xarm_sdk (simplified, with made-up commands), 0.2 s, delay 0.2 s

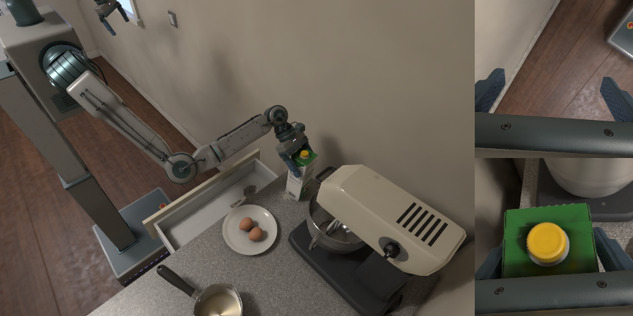R 564 -748 327, 7 -71 -70, -100 -10 0, 86. L 420 388 540, 26 -8 -96, -86 -47 -19, 110. Camera 13 -1096 1053, 40 55 -74, 78 -63 -4
right.set_servo_cartesian([564.2, -748.1, 326.6, -180.0, -45.3, -84.3])
right.set_gripper_position(663)
left.set_servo_cartesian([419.8, 388.0, 540.1, -168.6, -11.4, -63.4])
left.set_gripper_position(850)

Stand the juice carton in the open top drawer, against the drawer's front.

right.set_servo_cartesian([564.2, -747.6, 326.2, -180.0, -45.2, -84.3])
right.set_gripper_position(617)
left.set_servo_cartesian([419.8, 387.7, 540.1, -168.6, -11.4, -63.4])
